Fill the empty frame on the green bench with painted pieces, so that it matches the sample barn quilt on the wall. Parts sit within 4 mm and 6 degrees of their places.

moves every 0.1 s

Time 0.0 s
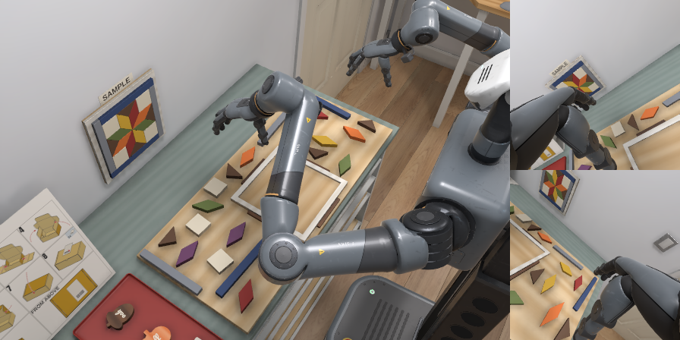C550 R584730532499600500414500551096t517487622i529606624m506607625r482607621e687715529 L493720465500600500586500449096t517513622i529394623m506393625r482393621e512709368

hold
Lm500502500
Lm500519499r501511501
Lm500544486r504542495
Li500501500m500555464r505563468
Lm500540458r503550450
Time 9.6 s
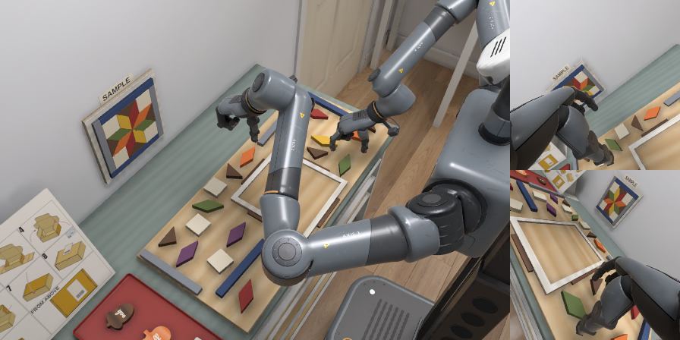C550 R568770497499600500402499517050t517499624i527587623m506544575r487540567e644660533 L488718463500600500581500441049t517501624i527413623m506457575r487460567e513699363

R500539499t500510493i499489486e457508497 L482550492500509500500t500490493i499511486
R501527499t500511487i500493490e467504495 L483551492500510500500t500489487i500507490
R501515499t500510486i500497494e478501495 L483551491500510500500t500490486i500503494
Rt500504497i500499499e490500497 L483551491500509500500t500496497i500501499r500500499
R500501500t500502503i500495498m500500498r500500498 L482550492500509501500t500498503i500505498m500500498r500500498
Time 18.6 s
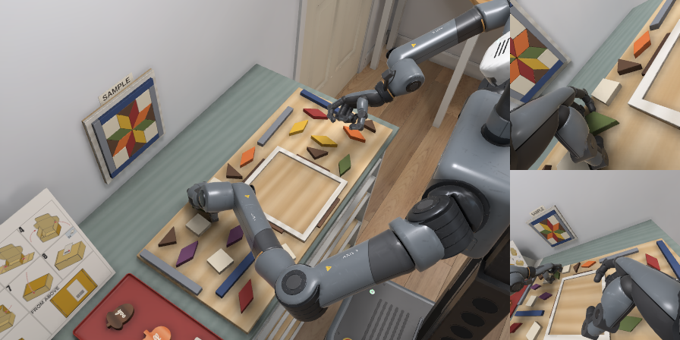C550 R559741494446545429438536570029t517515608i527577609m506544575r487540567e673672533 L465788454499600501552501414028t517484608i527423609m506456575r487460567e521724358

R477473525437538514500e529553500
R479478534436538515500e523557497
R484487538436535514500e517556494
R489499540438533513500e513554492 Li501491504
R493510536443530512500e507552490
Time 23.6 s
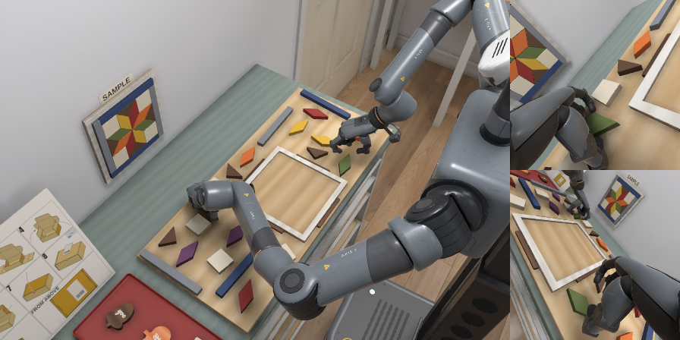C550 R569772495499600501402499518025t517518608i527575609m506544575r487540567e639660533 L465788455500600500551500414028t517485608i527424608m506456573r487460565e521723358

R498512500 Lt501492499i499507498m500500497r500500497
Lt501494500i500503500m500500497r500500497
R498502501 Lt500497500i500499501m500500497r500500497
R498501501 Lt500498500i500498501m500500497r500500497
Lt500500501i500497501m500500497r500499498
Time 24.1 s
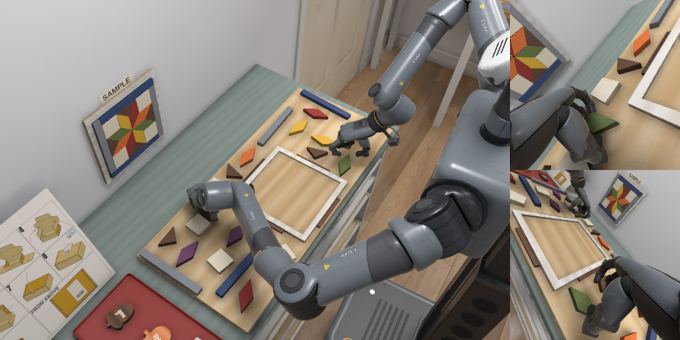C550 R569774494499600501402498518025t517518608i527575609m506544575r487540567e637662533 L465789454500600500551500414022t517481606i526429607m506456568r487460560e521723358

L499508500i500496502m500500499r500499500
Lt500502501m500500501r500500502
Li501495502m500500503
Lm500500503r500500503
Lm500500503
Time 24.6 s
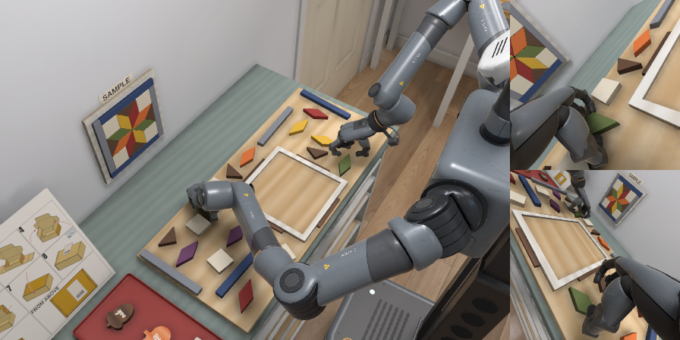C550 R569774494499600501402498518025t517518608i527575609m506544575r487540567e637662533 L465789455500600500552500414024t518482607i526428607m506456570r487459563e521723358

Lr500500502
R500501500 Lm500500502
Lr500501501
R500500501 Lr500500501
Lm500500501r500500501
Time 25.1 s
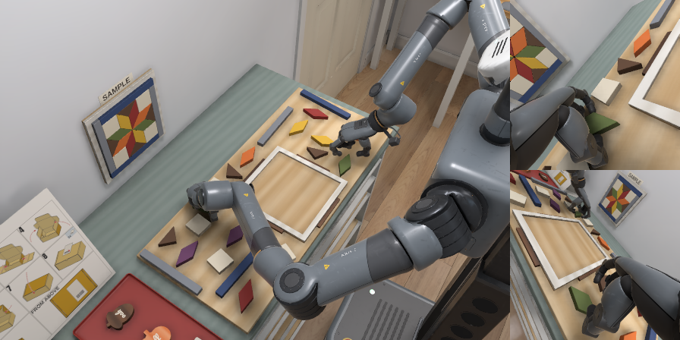C550 R570773494499600501402498518025t517518608i527575609m506544575r487540567e637662533 L465789455500600500552500414024t518482607i526427607m506456572r487460565e521723358

R499501500
hold
R498498500
R498492501
R499484501501500500500 Lr500500501
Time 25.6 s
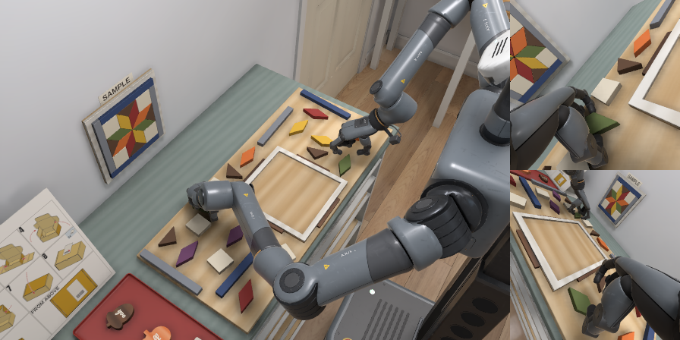C550 R570771494499600501402498518025t517518608i527575609m506544575r487540567e639661533 L465789455500600500552500414024t518482607i526427607m506456573r487459565e521723358

R499474501
R498468502
R498469501
R498475500e526500499
R498484500
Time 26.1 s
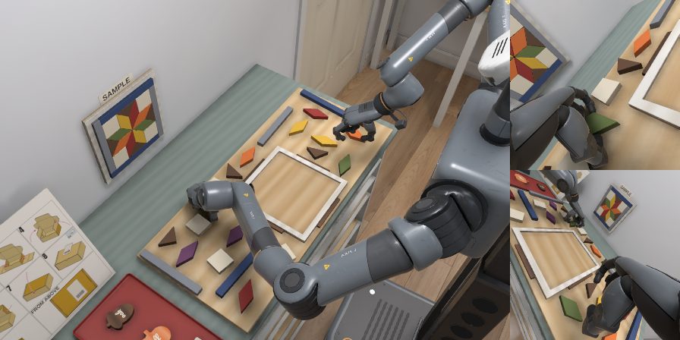C550 R570756494498600502402498518025t517518608i527575609m506544575r487540567e652657531 L465789455500600500552500414024t518482607i526427607m506456573r487459566e521723358

R498492501
R498498501
hold
hold
hold
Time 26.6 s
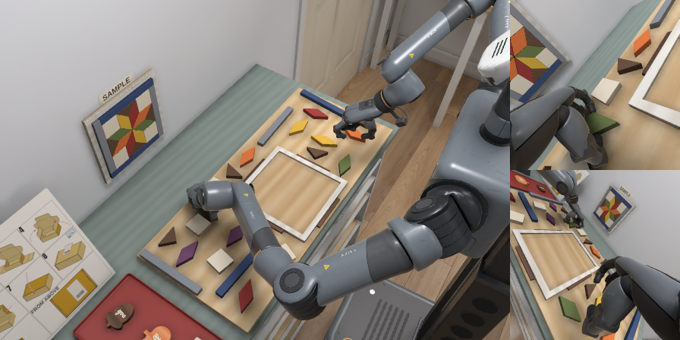C550 R570754494498600502402498518025t517518608i527575609m506544575r487540567e655657531 L465789455500600500552500414024t518482607i526427607m506456573r487459566e521723358

hold
R498500500498501500500
R498500500494504500500
R498500499490507501500e507502501
R497499498485511502500e510502500
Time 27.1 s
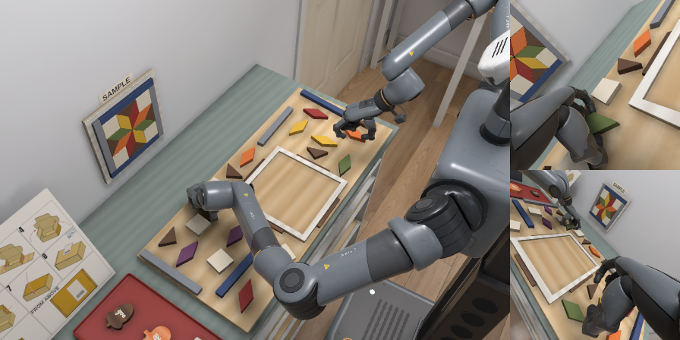C550 R570754493497600491403499525025t517518608i527575609m506544575r487540567e657658532 L465789455500600500552500414024t518482607i526427607m506456573r487459566e521723358

R495496497481514504500e514505501
R493493495476517505500e517508501
R491490495471519506500e519511501
R487487495466522507500e521515503
R484482496462524508500e521519503
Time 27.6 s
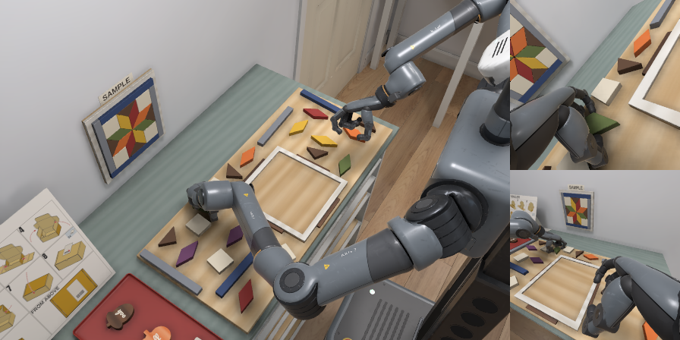C550 R564748489474581447418510556025t517518608i527575609m506544575r487540567e666663532 L465789455500600500552500414024t518482607i526427607m506456573r487459566e521723358

R482477498458525509500e521522502
R479471501454525511500
R478468506451526512500e518529505
R478467512448526512500e515532504 Le502504500
R479467516446524512500e512536506
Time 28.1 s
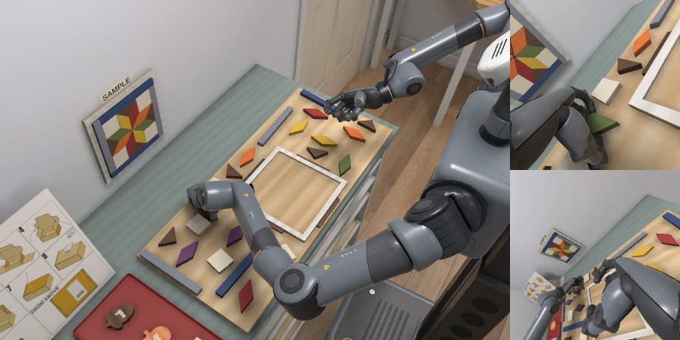C550 R553729491431508428441551562025t517518608i527575609m506544575r487540567e675676534 L465789455500600500552500414024t518482607i526427607m506456573r487459566e521724358

R481470521445522513500e507538506
R485476525444521513500e502537505
R488486528444520512500e498538505
R489494528446517511500e493538504
R491502525449515510500e490535504
